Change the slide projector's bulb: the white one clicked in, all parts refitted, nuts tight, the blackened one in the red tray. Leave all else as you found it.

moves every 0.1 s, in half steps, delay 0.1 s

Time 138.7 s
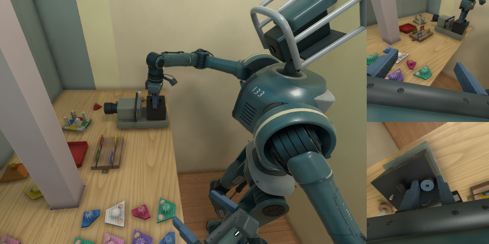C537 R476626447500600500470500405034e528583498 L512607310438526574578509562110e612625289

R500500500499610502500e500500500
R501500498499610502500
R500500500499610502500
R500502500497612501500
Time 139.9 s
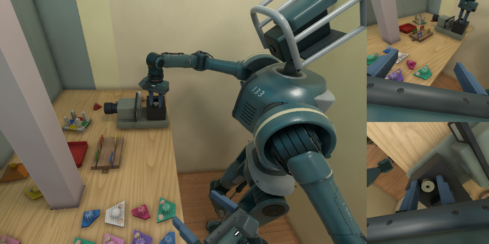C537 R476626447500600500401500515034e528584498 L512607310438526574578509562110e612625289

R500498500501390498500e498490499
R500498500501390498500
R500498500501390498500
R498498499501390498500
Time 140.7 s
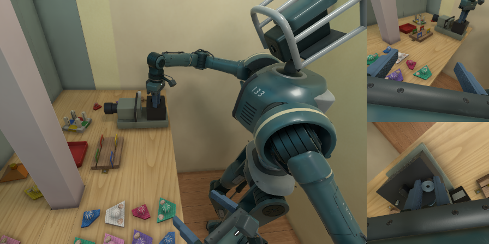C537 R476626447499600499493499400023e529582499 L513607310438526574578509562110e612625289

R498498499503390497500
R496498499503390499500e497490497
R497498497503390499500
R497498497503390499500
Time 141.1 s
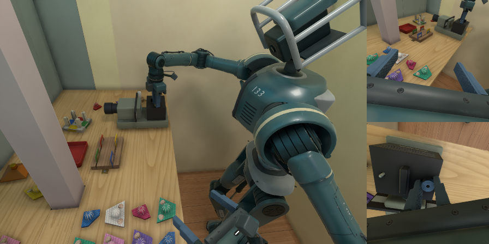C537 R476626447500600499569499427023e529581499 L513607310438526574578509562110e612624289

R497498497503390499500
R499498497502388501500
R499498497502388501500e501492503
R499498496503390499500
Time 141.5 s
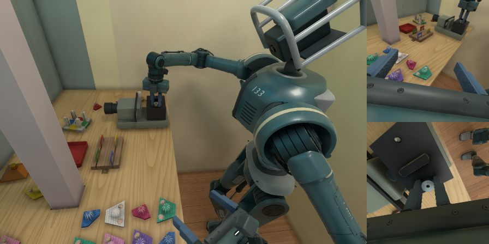C537 R476626447500600500600500502023e529581499 L512607310438526574578509562110e612625289

R499498496503390499500
R499498496501390498500
R499498496501390498500
R501498496501388496500e500494500
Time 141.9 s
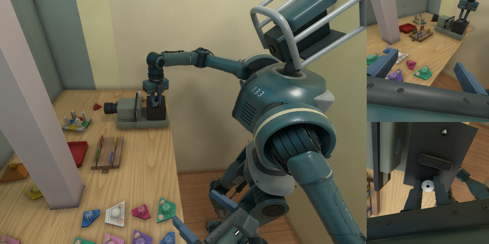C537 R476626447499600500567500575023e529580499 L512607310438526574578509562110e612625289

R501498496501388496500
R501498498503390497500
R501498498503390497500
R501498498503390497500e497490497
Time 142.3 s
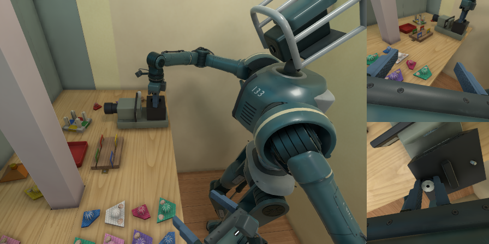C537 R476626447499600499490501599023e529580499 L512607310438526574578509562110e612625289

R501498498503396497500
R501498498503434499500
hold
hold
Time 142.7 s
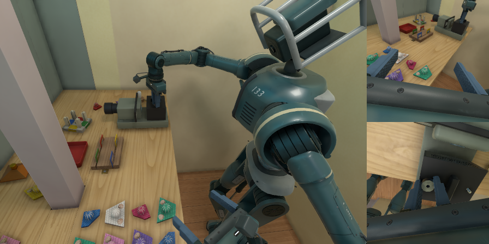C537 R476626447500600499443501582023e529579499 L512607310438526574578509562110e612625289

R500498500502500501500
hold
R500498500502500501511
hold
R502498501502504501500
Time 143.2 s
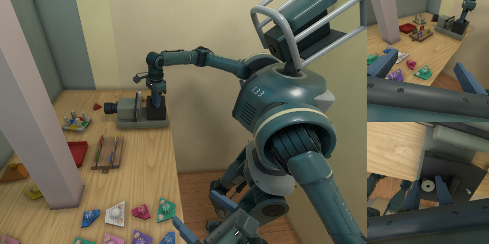C537 R476625447500600500443500582034e529579499 L512607310438526574578509562110e612625289

R502500501500544500500
R500500500499586502500
R500502500499606502500
R500502500499610502500e500498500
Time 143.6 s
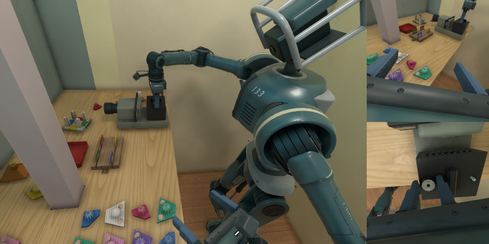C537 R476625447500600500492500600034e529580499 L512607310438526574578509562110e612625289

R500502500499610502500
R500500500497610501500
R500500500497610501500
R499500502499610502500e500502500
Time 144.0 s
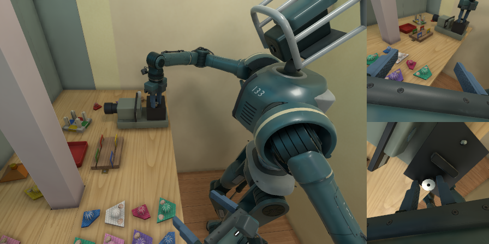C537 R476625447500600500568500573034e529580499 L512607310438526574578509562110e612624289

R500500500499610502500
R500500500499612502500
R500500500497612501500e500500500
R500500500497610501500
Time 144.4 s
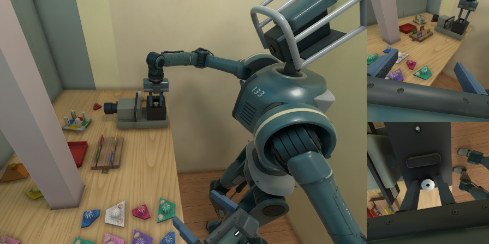C537 R476625447500600500600500499034e528581498 L512607310438526574578509562110e612625289

R500500500499610502500
R500502500499610502500e500502500
R500502500499610502500
R500500500497610501500
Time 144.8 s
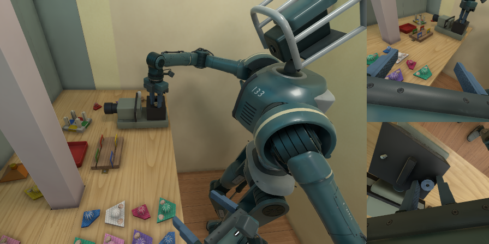C537 R476626447500600500567501426034e528581498 L512607310438526574578509562110e612625289

R501500498497610501500
R500500500499610502500e500498500
R500500500499610502500
R500500500497610501500
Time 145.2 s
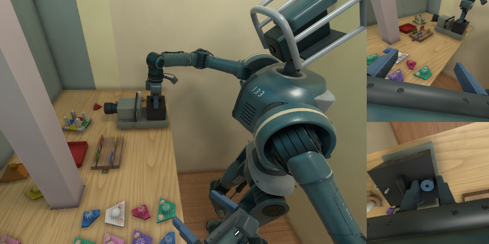C537 R476625447500600500490500400034e528582498 L512607310438526574578509562110e612625289

R500502500497610501500
R500500500499610502500e500500500
R500500500499610502500
R500500500499610502500
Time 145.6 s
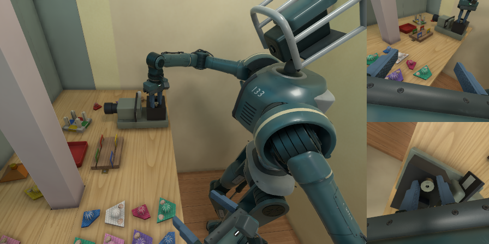C537 R476626447500600500420500440034e528583498 L512607310438526574578509562110e612625289

R500500500499612502500
R500500500497612501500e500502500
R500502500497610501500
R500500500499602502481
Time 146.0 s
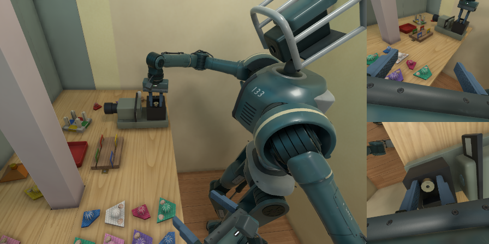C537 R476626447500600500402500518034e528584498 L512607310438526574578509562110e612625289

R500500500499566502500
R500500500500518500500
R500500500500460500500
R500498500501414498500
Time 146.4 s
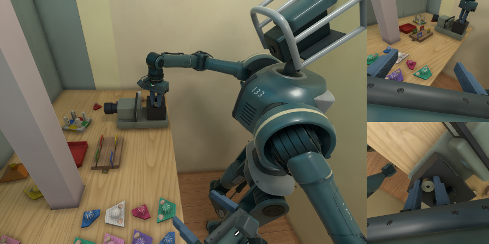C537 R476626447500600500406500534023e528585498 L512607310438526574578509562110e612625289

R500498500503394499500e498488499
R500498500503390499500
R500496500501388498500
R500496500501388498500
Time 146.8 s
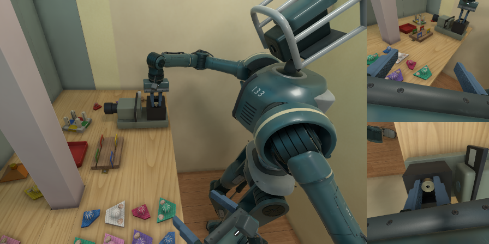C537 R476626447499600500411499455023e529583498 L512607310438526574578509562110e612625289

R498496499503390497500
R498496499503390497500e497492497
R498496499503390499500
R498498499503390499500
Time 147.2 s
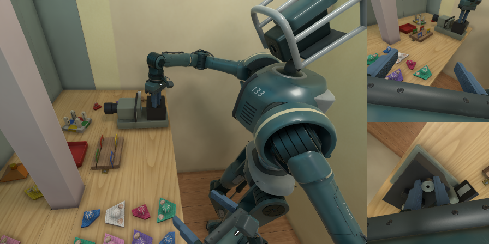C537 R476626447500600499473499404023e529583499 L512607310438526574578509562110e612625289

R498498499503390499500e497492497
R498498499503390499500
R498498499504390499500
R497496497504390499500
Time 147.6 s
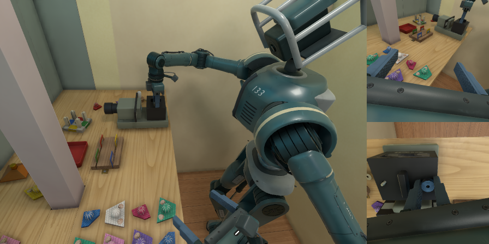C537 R476626447500600499552499415023e529582499 L512607310438526574578509562110e612624289

R497498497503388499500e497492497
R499498497503388499500
R499498497503390499500
R499498497501390498500
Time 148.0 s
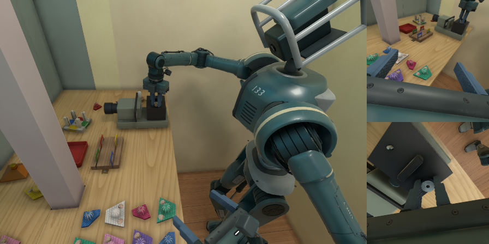C537 R476626447500600500598500481023e529581499 L512607310438526574578509562110e612624289

R499498496501390498500
R499498496501388498500e498488499
R499498496501388498500
R501498496503390497500
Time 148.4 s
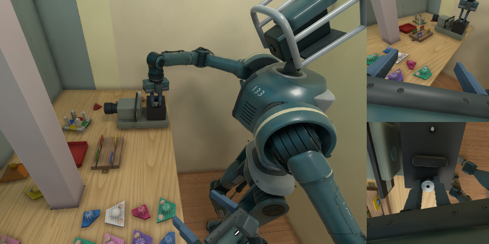C537 R476626447499600500580501560023e529580499 L512607310438526574578509562110e612625289

R501498496503390497500
R501498496503388497500
R501498498503388497500
R501498498503390497500
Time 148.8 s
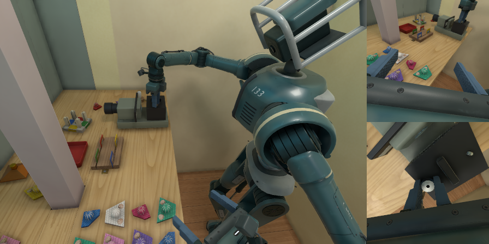C537 R476626447499600500510500600023e529580499 L512607310438526574578509562110e612625289

R501496498503390497500e497488497
R501496498503396499500
R501496498503436499500
R501496498502478501500
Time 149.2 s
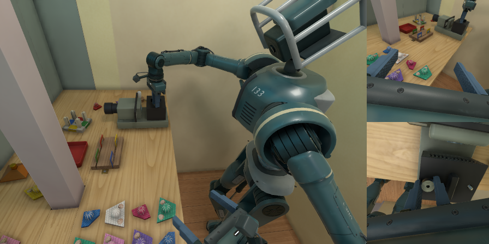C537 R476625447500600500445500583023e529579499 L512607310438526574578509562110e612625289

hold
R500496500500500500500
hold
hold
R500500500
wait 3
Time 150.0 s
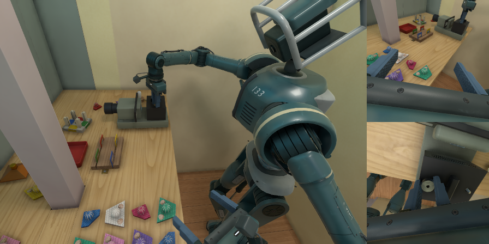C537 R476625447500600500444500583023e529579499 L512607310438526574578509562110e612625289

R500498500500498500511
R500496500500504500500
R500496500499544502500
R500500500499586502500
R502502501499604502500
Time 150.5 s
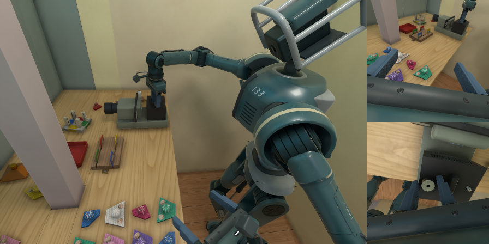C537 R476625447500600500463500593034e529579499 L512607310438526574578509562110e612625289

R502502501499608502500e500500500
R500500500499610502500
R500500500499610502500
R500502500497608501500e497500497
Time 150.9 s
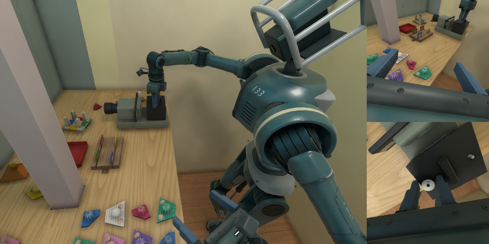C537 R476625447500600500542500591034e529580499 L512607310438526574578509562110e612624289

R500500500497608501500
R500500500499610502500
R500502500499610502500
R500500500499608502500e500500500
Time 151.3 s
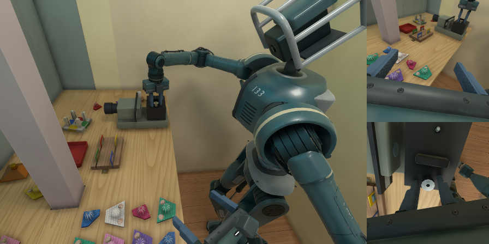C537 R476625447500600500595500531034e528581498 L512607310438526574578509562110e612624289

R500500500497608501500
R500500500497610501500
R500500500499610502500
R500502500499610502500e500500500
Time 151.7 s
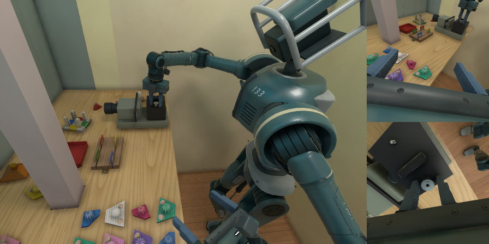C537 R476625447500600500588500452034e528581498 L512607310438526574578509562110e612625289

R501502498499608502500
R500500500497608501500
R500500500497610501500
R500500500499610502500e500500500
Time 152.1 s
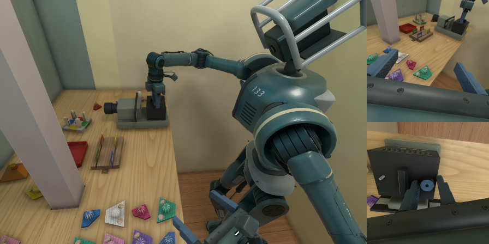C537 R476626447500600500525500403034e528582498 L512607310438526574578509562110e612625289

R500500500499602502481
R500500500499566502500
R500500500500518500500
R501500498499460497500
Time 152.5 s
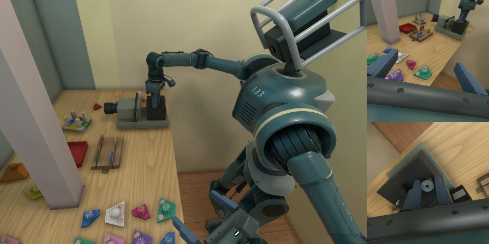C537 R476626447500600501466500406023e528582498 L512607310438526574578509562110e612625289

R501498498501414498500
R501498498501394498492
R501498498501390498500e501490503
R501498498501390498500
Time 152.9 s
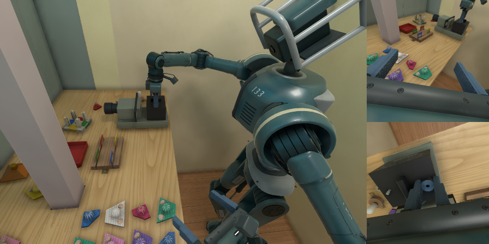C537 R476625447500600500527500404022e528582498 L512607310438526574578509562110e612625289

R501498498501390498500
R501498498503390499500
R501496498503392499500
R500498500501392498500
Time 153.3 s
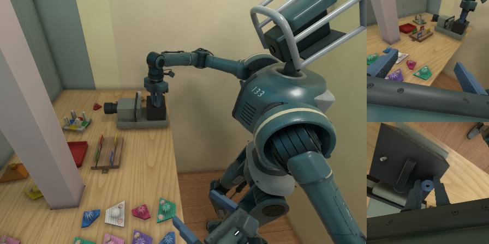C537 R476625447500600500589501455022e529581498 L512607310438526574578509562110e612625289

R500498500501390498500e501490503
R500498500503390497500
R500498500503390497500
R498498499503392497500
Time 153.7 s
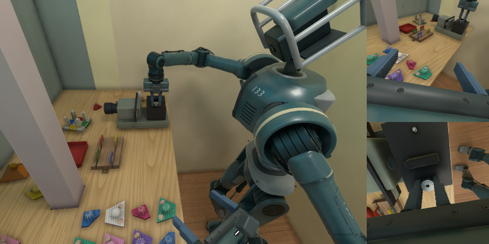C537 R476625447500600500594500534022e529580499 L512607310438526574578509562110e612624289

R498498499501392498500
R498498499501390498500
R498498499503390499500e500494500
R498498499503392499500
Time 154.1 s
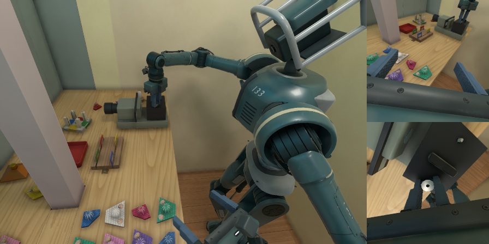C537 R476625447500600500539500592022e529580499 L512607310438526574578509562110e612624289

R498496499503392499500
R498496499503390499500
R499496497502398501500
R499496497500436500500e501490503
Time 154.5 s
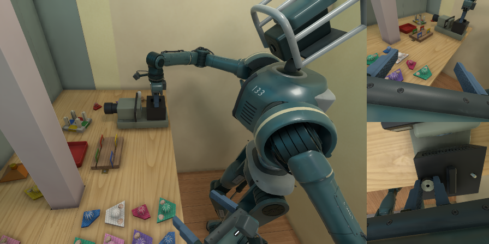C537 R476625447500600500460500592022e529580499 L512607310438526574578509562110e612624289

R499496497500476500500
hold
hold
R500500500500500500500
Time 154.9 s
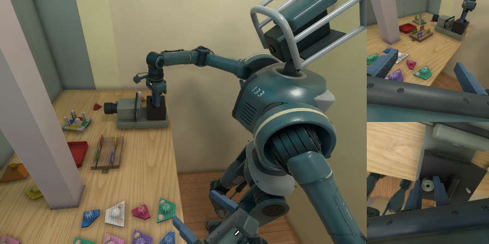C537 R476625447500600500443500582022e529579499 L512607310438526574578509562110e612625289

hold
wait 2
R499498497500500500512
R499496497500506500500
R498496499499544502500
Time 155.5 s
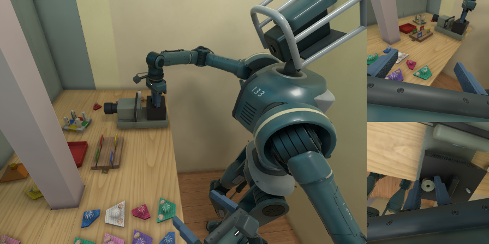C537 R476625447500600500444500583034e528578499 L512607310438526574578509562110e612625289

R500500500499586502500
R502502501499606502500
R500500500499608502500e500500500
R500500500499608502500
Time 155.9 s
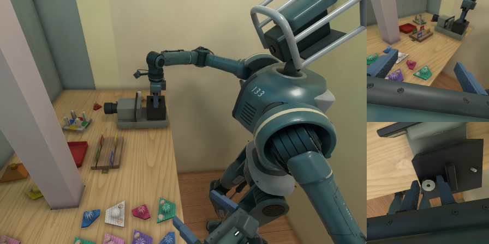C537 R476625447500600500512500599034e528579499 L512607310438526574578509562110e612625289

R500500500497610501500
R500502500497610501500e500502500
R500502500499610502500
R500500500499608502500
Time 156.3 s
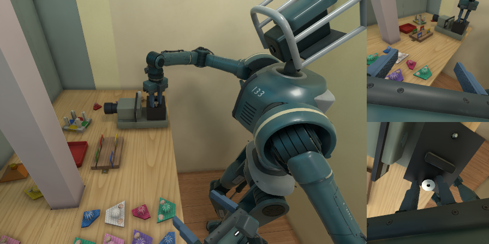C537 R476625447500600500581500558034e528580499 L512607310438526574578509562110e612625289

R500500500499608502500e500500500
R500500500499610502500
R500500500497610501500
R500502500497608501500
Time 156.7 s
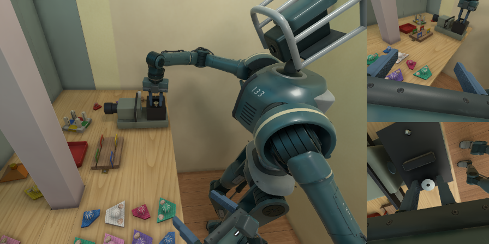C537 R476625447500600500598500481034e528580498 L512607310438526574578509562110e612625289

R500500500499608502500e500498500
R500500500499610502500
R500500500499610502500
R500502500499608502500
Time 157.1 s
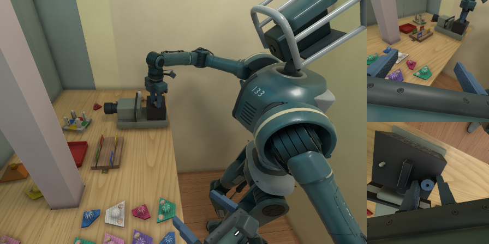C537 R476625447500600500553500415034e528581498 L512607310438526574578509562110e612624289

R500502500497608501500e500502500
R500500500497610501500
R500500500499602502481
R500502500500566500500
